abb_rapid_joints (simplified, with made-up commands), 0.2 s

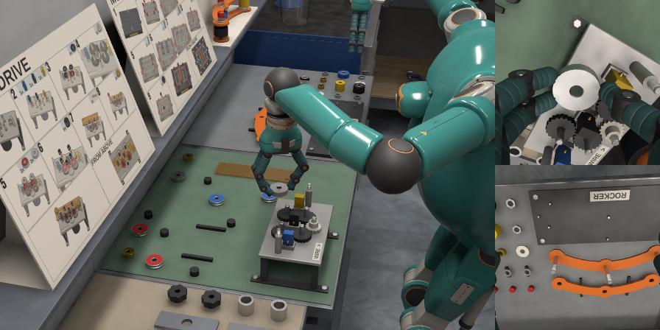R joints 81 92 -38 126 -63 105 150, 321 -295 253, 0 0 -100, -1 100 0, 126, tips 0 -75 146, 12 74 147, -12 74 147. L joints 69 82 -44 110 -84 98 -109, 424 333 143, 0 0 -100, -90 -43 0, 33, tips 0 26 145, 12 -24 146, -12 -24 146. Torso joints 473. Base. Camera 216 1522 919, 20 -83 -52, -97 -23 0
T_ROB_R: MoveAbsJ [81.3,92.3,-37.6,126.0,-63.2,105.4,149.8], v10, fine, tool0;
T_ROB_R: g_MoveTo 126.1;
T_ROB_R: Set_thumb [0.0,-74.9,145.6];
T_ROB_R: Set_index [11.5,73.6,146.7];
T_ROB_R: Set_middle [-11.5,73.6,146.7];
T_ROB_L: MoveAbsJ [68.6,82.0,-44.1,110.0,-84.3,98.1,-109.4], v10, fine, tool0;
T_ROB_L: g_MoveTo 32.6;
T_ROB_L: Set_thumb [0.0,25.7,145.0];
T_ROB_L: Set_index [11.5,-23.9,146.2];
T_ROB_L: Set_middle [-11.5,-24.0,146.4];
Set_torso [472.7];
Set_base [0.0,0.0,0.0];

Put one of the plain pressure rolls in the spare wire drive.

T_ROB_R: MoveAbsJ [81.3,92.2,-37.7,126.0,-63.3,105.4,149.7], v10, fine, tool0;
T_ROB_L: MoveAbsJ [64.7,87.7,-42.4,113.4,-82.3,95.3,-111.4], v200, fine, tool0;
T_ROB_L: g_MoveTo 17.9;
T_ROB_L: Set_thumb [0.0,18.0,143.0];
T_ROB_L: Set_index [11.5,-18.7,144.4];
T_ROB_L: Set_middle [-11.5,-15.7,144.5];
